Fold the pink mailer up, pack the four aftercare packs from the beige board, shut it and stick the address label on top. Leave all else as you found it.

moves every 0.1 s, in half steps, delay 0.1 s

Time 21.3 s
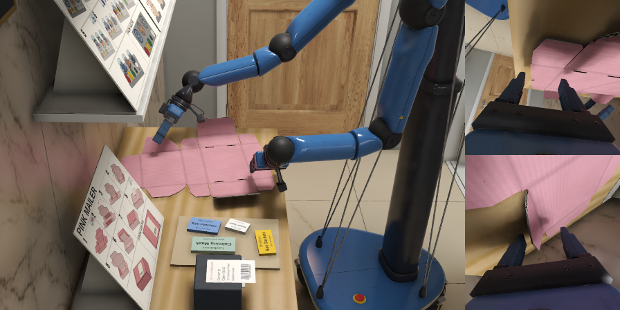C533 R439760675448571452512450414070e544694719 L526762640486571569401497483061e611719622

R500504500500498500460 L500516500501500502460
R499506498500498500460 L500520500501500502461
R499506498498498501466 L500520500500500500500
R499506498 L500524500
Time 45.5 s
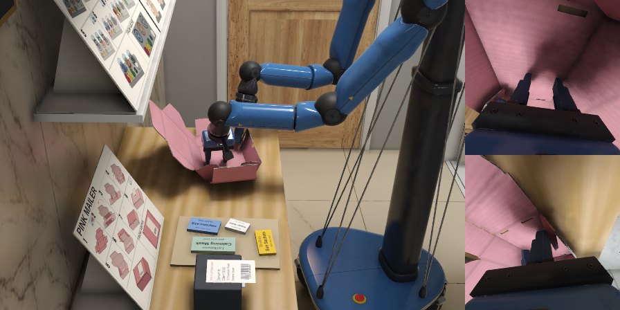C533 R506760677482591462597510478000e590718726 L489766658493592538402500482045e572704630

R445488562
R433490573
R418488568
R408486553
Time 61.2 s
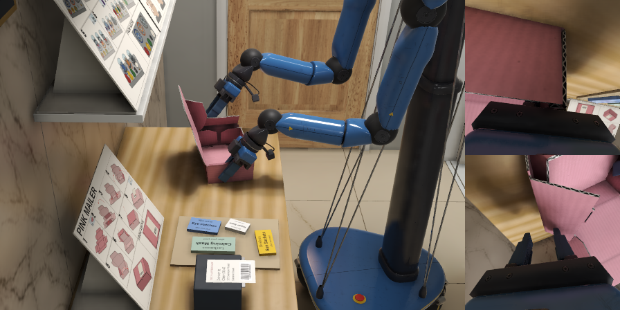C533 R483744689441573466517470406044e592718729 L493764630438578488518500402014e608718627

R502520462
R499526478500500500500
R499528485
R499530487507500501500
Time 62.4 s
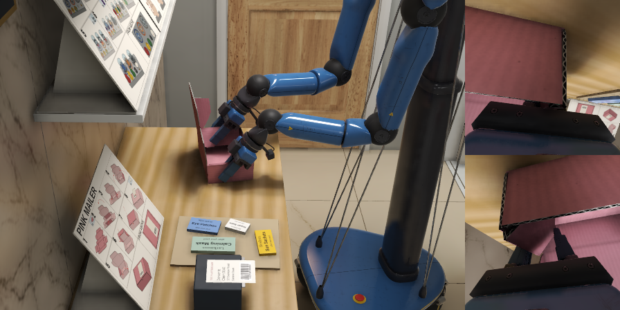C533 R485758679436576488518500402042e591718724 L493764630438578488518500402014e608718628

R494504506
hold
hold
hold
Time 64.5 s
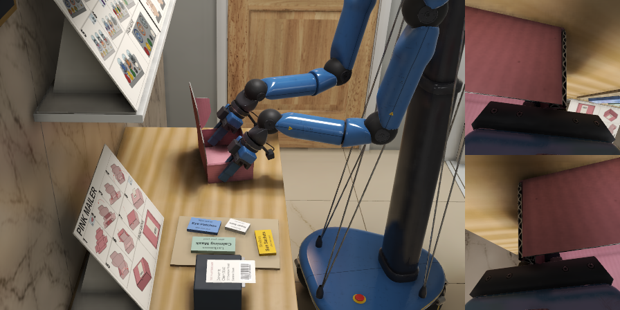C533 R483763682437577489518500402014e591718725 L493764630438578488518500402014e608718628

R496538497
R496530497
hold
hold
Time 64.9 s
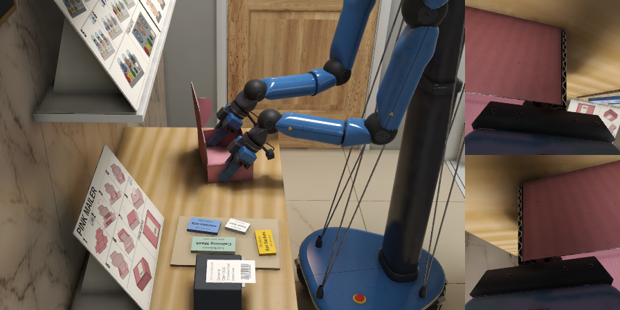C533 R484764682438577489518500402014e590718724 L493764630438578488518500402014e608718628

R495518498499500503510 L498516496500500504510
R495510498 L497506499
R495500498 L497498499
R496488497 L499488498
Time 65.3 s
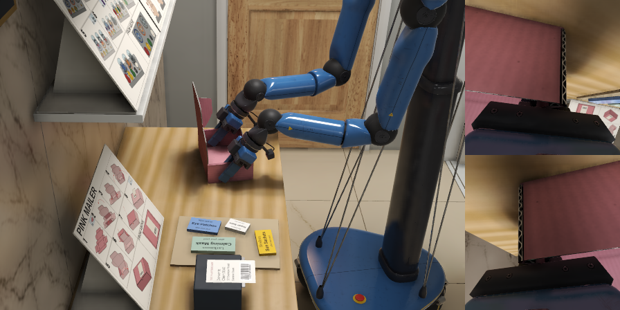C533 R484764682438578489518500402018e591718725 L493764630438578489518500402024e608718627

R503466501499500498500 L504464500499500498500
R513442502501500490500 L514440504501500490500
R520432503503500485500 L519430506503500485500
R521436500504500482500 L520436507504500482500
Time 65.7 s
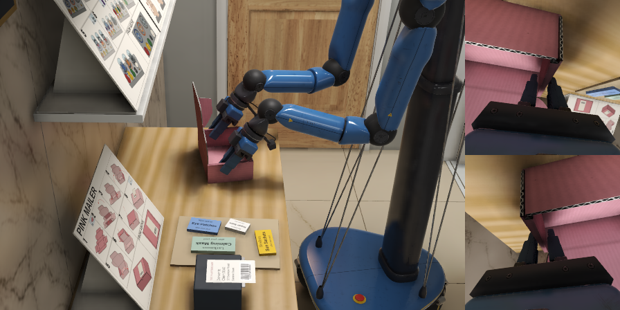C533 R485755682442581489518500402024e590718724 L495755630442581489518500402024e608718627

R515456490503500485500 L510458515505500484500
R508480477502500487500 L501480522502500487500
R505498479 L498498522
R503508485 L497510515
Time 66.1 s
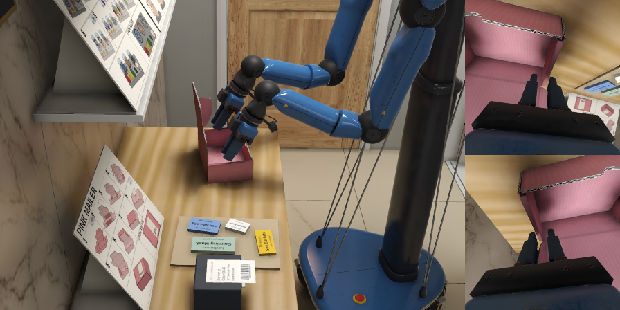C533 R488747679450586491518500402024e586716722 L497747634451586491518500402024e603717628

R504518491 L500518509
R503522496 L502522504
R501524502 L501526502
R501530502 L500528500
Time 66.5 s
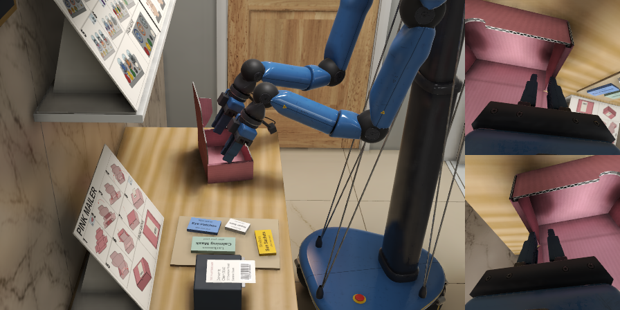C533 R488750678450586491518500402024e585716721 L497750636450586491518500402024e602717629

R501532502
R499530503
R499522503 L501520497
R499514503 L501510497
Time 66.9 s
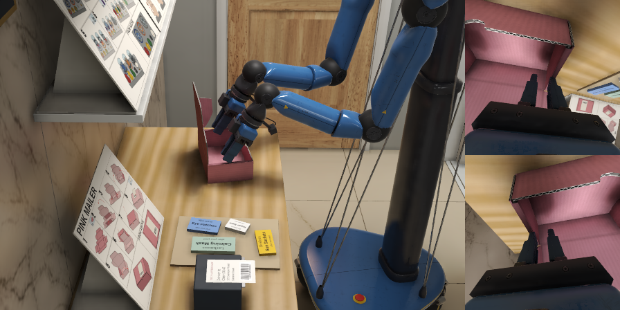C533 R488750678449585491518501402024e586716721 L497750636449586490518499402024e603717629

R501512502
hold
R501512502 L500510500
hold
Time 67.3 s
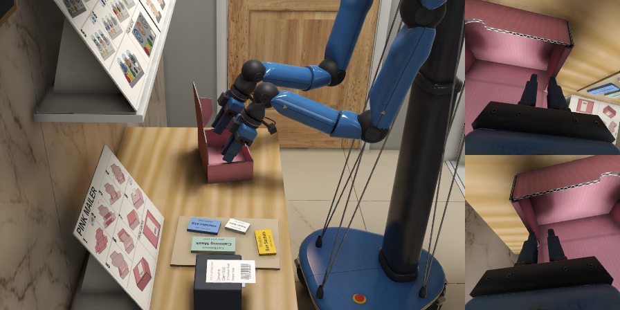C533 R488750678450586491518501402024e586716721 L497750636450586490518499402024e602717629

R502508504498500496526 L502506499501500497539
R509488513499496498500 L504484495
R517466523498490501500 L508462486503502496500
R514458526497472511500 L517464456502504492500
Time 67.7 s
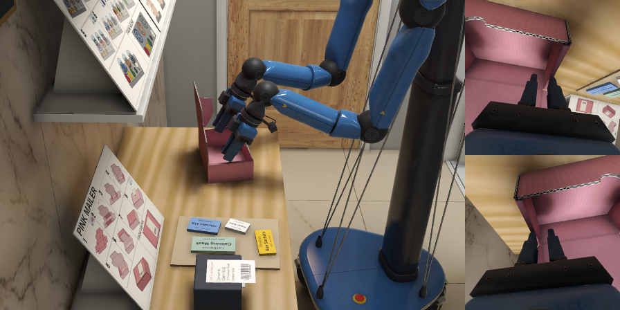C533 R490746680450586489522500402029e588717723 L497746634452587491518500402038e602717629

R510468526496452518500 L527482424500506484500
R506476524497442520500 L529494391501508481500
R504478523496442523500 L522500369501510481500
R500482525496442523500 L504504370501508481500
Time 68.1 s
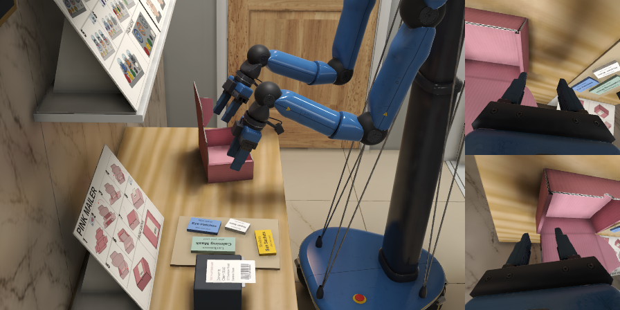C533 R492740686447577465558503419050e595719729 L503743612462593495511499401063e600716623

R499484528496442523500 L486504378501508481500
R497484529496442523500 L473506380501508481500
R497488531496440523500 L468508379499508482500
R492488532496440523500 L468512379499508482500
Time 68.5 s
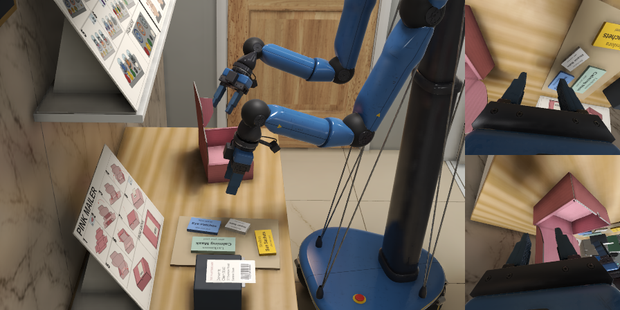C533 R492737691454569444584512447050e596719731 L499745588474597498506499400063e589712616

R490490533495442521500 L468518379501508481500
R488492536497442520500 L468524388499508482500
R485494540498440522500 L473528401499508482500
R480494543496440523500 L483542423499506485500
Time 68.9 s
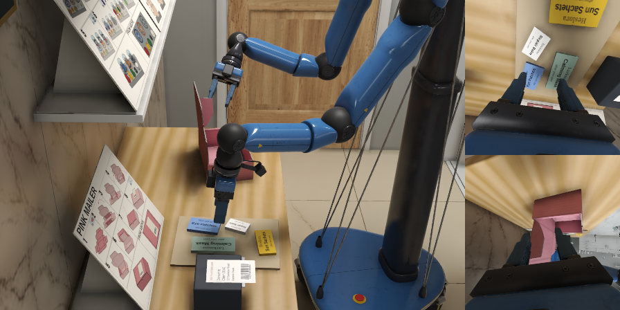C533 R489735700477560424596528493050e580716736 L492750560490599501498501400063e569696597

R477496545495446521500 L492552443499504489500
R486496528498466513500 L497536470
R496498509 L500512491
L503502501498500501500
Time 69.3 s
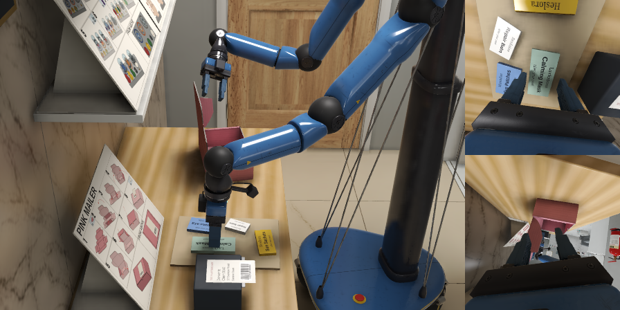C533 R485734706492557418591537517050e568711740 L491758552495600501496501400063e563688591

hold
hold
hold
R502500499
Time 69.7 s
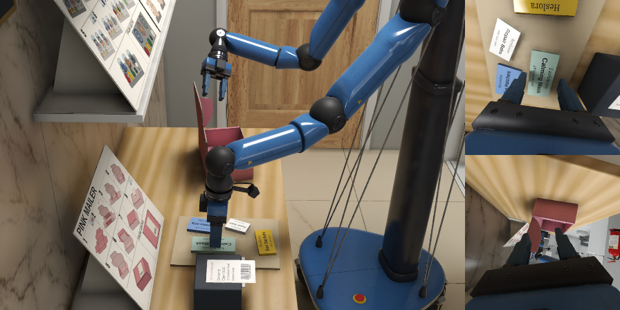C533 R486734706492557418591537517050e568711740 L491757552495600500496500400063e563688592

R504500500 L498500501
hold
hold
hold
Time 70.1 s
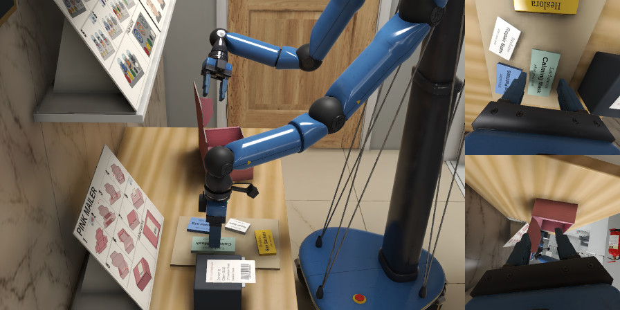C533 R486734706492557418591537517050e569711739 L491758553495600500496500400063e563688592

hold
L496514502
L492526502499498498500
L494528501
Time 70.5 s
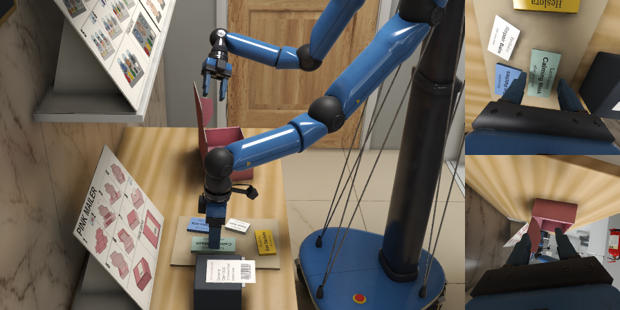C533 R486734706492557418591537517050e569711739 L490761553495600500497500400063e561686591

L497524499
L501522502
L500514500
hold
